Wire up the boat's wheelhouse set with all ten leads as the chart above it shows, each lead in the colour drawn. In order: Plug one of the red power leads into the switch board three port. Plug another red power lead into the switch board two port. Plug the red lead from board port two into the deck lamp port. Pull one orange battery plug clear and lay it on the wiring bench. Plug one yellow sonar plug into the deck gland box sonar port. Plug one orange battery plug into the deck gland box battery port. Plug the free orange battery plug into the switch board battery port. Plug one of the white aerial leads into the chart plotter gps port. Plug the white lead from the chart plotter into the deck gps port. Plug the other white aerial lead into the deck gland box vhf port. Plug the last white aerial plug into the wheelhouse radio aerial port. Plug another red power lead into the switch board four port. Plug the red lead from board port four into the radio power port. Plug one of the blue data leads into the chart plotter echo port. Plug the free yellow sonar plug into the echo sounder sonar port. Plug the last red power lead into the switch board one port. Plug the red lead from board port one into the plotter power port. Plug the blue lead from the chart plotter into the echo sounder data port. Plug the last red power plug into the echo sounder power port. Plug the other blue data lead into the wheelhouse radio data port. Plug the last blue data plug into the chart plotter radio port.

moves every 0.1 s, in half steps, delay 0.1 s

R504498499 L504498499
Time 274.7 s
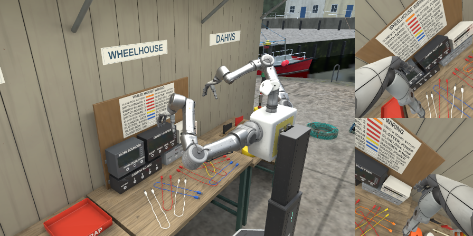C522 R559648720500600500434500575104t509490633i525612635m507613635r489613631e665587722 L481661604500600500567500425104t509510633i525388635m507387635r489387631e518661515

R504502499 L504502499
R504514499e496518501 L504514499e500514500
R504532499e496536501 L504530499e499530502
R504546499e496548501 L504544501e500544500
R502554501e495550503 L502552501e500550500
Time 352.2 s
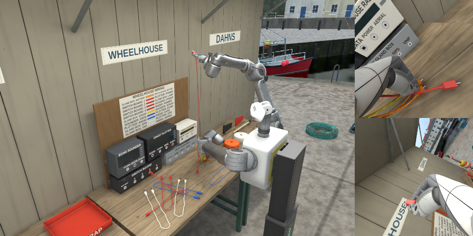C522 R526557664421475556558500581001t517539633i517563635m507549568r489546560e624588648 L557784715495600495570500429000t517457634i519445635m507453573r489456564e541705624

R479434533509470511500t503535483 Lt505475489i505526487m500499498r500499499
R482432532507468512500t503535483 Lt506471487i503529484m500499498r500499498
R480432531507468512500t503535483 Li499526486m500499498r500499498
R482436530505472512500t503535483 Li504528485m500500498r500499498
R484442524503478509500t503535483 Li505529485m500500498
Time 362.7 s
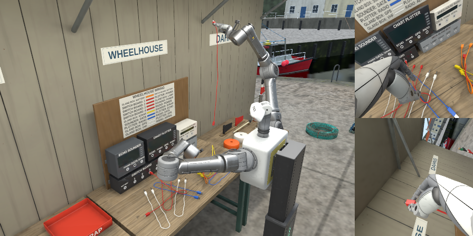C522 R566515698416471546548500587001t517539633i517563635m507549568r489546560e654591666 L507741606513598512570499429018t515473634i516424636m507453580r489457571e485668504

R561498554497514495500t502535483
R557500559497516495500t502535483
R555500559497516495500t502535483
R553500554495514496500t502535483
R548500548497512497500t502535483
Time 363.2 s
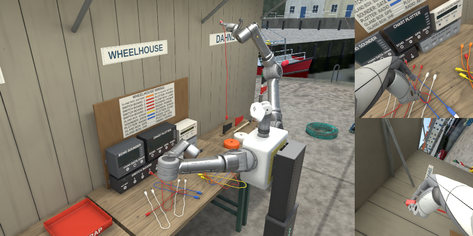C522 R579515712421475557559500581001t517539633i517563635m507549568r489546560e659593669 L507741606513598512570499429018t515473634i516424636m507453580r489457571e485668504

R540500541499510498500t502535483
R533502537499508498500t502535483
R525502533498506499500t502535483
R524502532498506499500t502535483
R521502527t502535483
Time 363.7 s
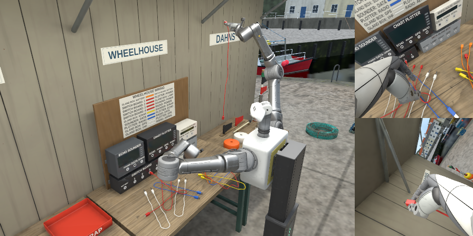C522 R588516724426478563565500576001t517539633i517563635m507549568r489546560e663595672 L508741606513598512570500429018t515473634i516424636m507453580r489457571e485668504

R517502520498504499500t502535483
R512500510t502535483
Rt502535483
Rt502535483
Rt502535483
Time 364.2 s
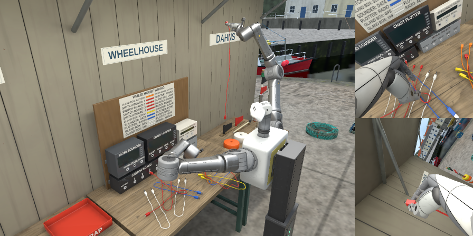C522 R590517727427479565566500575001t517539633i517563635m507549568r489546560e663595673 L508741606513598512570500429018t515473634i516424636m507453580r489457571e485668504

Rt502535483
Rt502535483
R506498500t502535483 L504498499
R509498499t502535483 L506498500
Rt502535483
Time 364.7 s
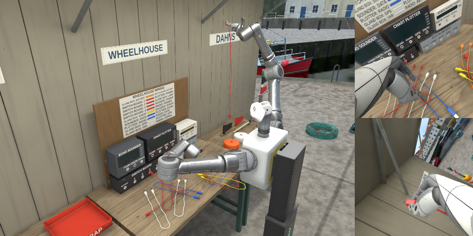C522 R591517727427479565566500575001t517539633i517563635m507549568r489546560e663595673 L508741606513598512570499429018t515473634i516424636m507453580r489457571e485668505

Rt502535483
R502498499t502535483
Rt502535483
Rt502535483
Rt502535483
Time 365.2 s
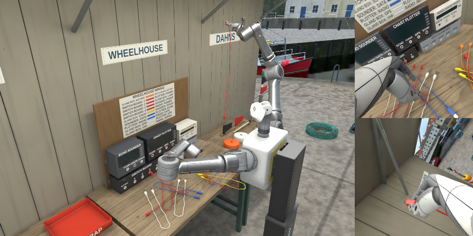C522 R591517727427479565566500575001t517539633i517563635m507549568r489546560e663595673 L508741606513598512570500429018t515473634i516424636m507453580r489457571e485669505

Rt502535483
Rt502535483
Rt502535483
Rt502535483
Rt502535483
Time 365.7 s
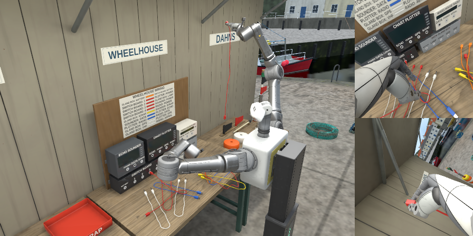C522 R591517727427479565566500575001t517539633i517563635m507549568r489546560e663595673 L508741606513598512570500429018t515473634i516424636m507453580r489457571e485669505

Rt502535483
Rt502535483
Rt502535483
Rt502535483
Rt502535483
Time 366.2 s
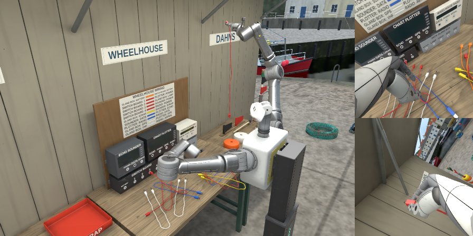C522 R591517727427479565566500575001t517539633i517563635m507549568r489546560e663595673 L508741606513598512570500429018t515473634i516424636m507453580r489457571e485669505

Rt502535483
Rt502535483
Rt502535483
Rt502535483
Rt502535483
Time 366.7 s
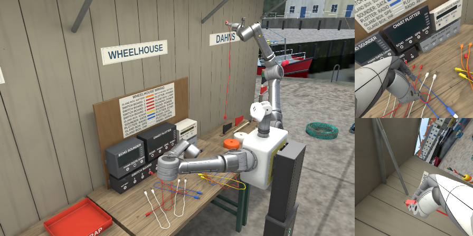C522 R591517727427479565566500575001t517539633i517563635m507549568r489546560e663595673 L508741606513598512570500429018t515473634i516424636m507453580r489457571e485669505

Rt502535483
Rt502535483
Rt502535483
Rt502535483
Rt502535483
